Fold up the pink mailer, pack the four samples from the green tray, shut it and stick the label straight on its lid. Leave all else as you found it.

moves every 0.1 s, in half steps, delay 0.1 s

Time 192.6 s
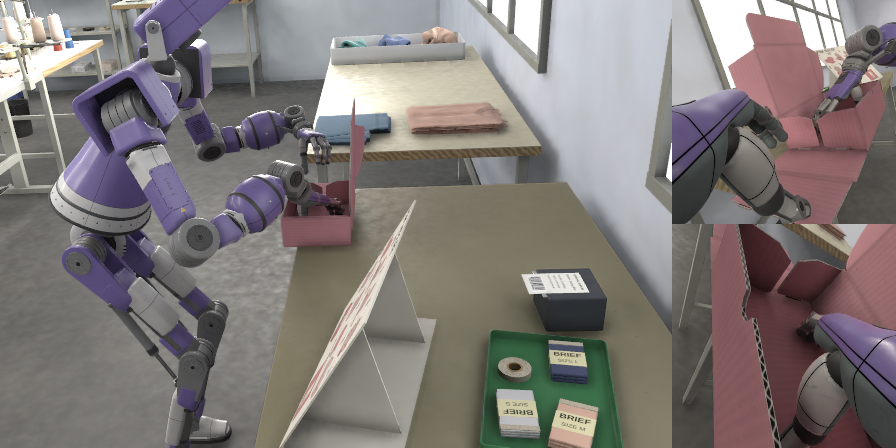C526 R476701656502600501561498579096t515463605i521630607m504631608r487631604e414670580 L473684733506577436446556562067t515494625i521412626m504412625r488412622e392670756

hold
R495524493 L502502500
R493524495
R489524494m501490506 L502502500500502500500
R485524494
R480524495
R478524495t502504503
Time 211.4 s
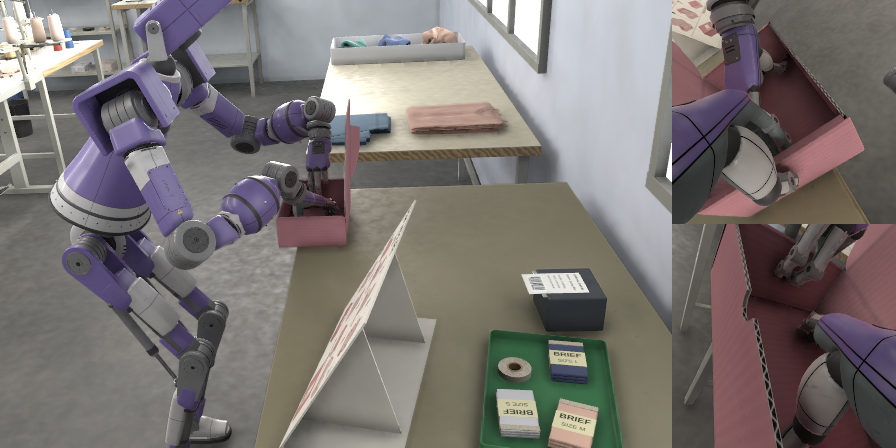C526 R473701656502600502561497579096t515463605i521630607m504630608r487631604e412670579 L477687692501600507506493600014t515467622i523438625m506437624r490457556e424663749

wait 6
Rt502503502 L496510499
hold
hold
hold
hold
hold
Lt503476491i498516494
hold
hold
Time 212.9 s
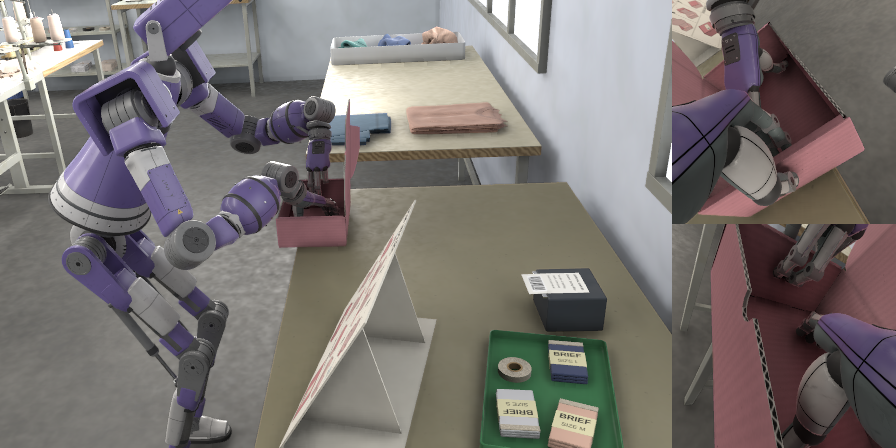C526 R473701656502600502561497579096t515463605i521630607m504630608r487631605e412670579 L477687692501600507506493600014t515467622i523438625m506438624r490457556e424663749

hold
Lt503482494i498511496m500508497
Rt502503503 Lt502487496i499508497m500505497
Lt502490498i499507498m500504499
L498512500t502493498i499506498m500502499
Lt501495499i499505498
L498514502498500502500t501495499i499504499m500501500
L498514502t501496500m500500501
L498514502i500503500
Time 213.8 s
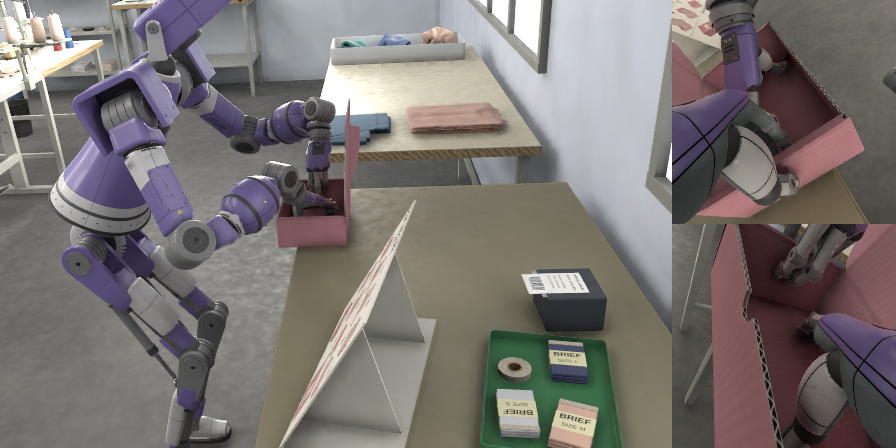C526 R473701656502600502561497579096t515463605i521630607m504631608r487631604e412670579 L477688692501600506506494600016t514469623i523438624m506438623r490457556e424663749

L498514502t501496499m500499500
L498514502t501496499i500502500
hold
Lt501497499
L500512502
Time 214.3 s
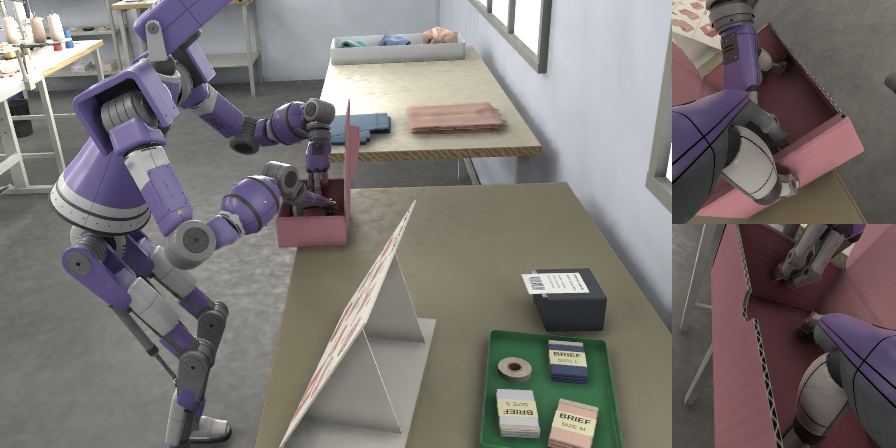C526 R473701656502600502561497579096t515463605i521630607m504631608r487631604e412670579 L476689692500600505506495600018t514470623i523438625m506437623r490457556e423664749

Lt501494499i500505499m500502500r500500501
Lt502483495i499509497m500506498
Lt504473490i498515495m500511496
Lt504473489
Lt504472488i498516494m499512495
Lr500500499
Lt504472489
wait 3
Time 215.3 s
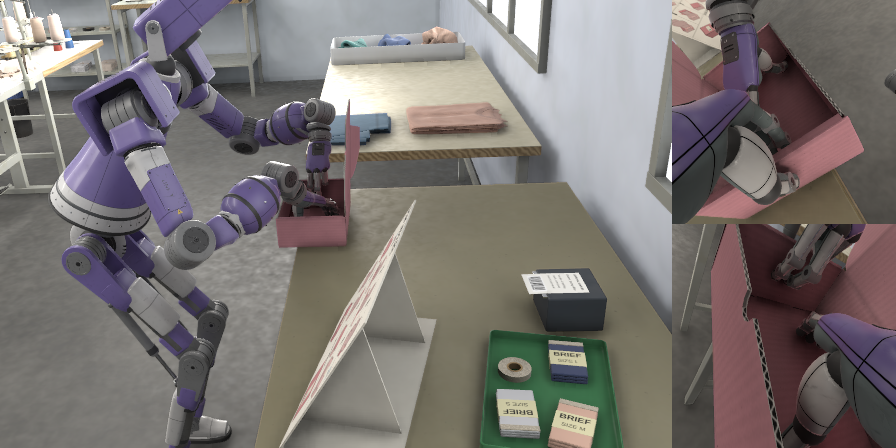C526 R473701656502600502561497579096t515463605i521630607m504631608r487631604e412670579 L476689692500600505506495600015t514468623i523439624m505438623r490457556e423664749

hold
hold
Rt503503503
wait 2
L499510504496500501500
L499508504492500501500
L499506506484502502500
Rt502503503 L499504506478502501500
L499502506469500502500
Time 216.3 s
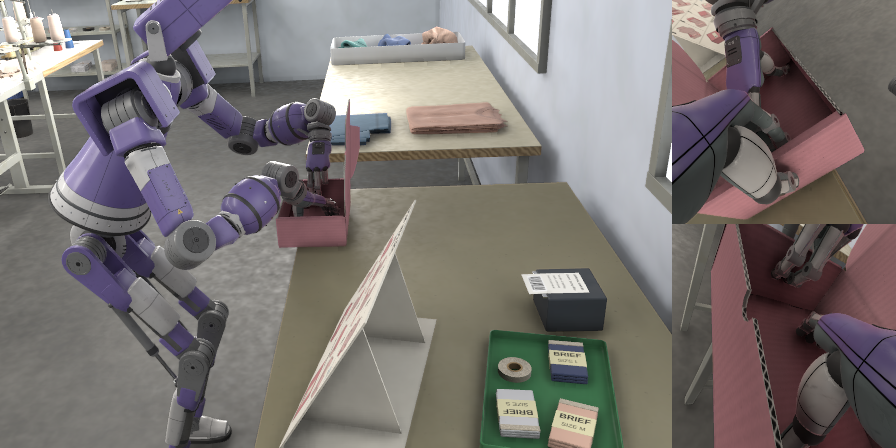C526 R473701656502600502561497579096t515463605i521630607m504630608r487631604e412670579 L476689692500600498506502600013t514467623i523439624m505439623r490457556e421664750

L499500504465500503500
L501498506463500503500
L501496506465500503500
L499496504471500502500
L502496502477498503500
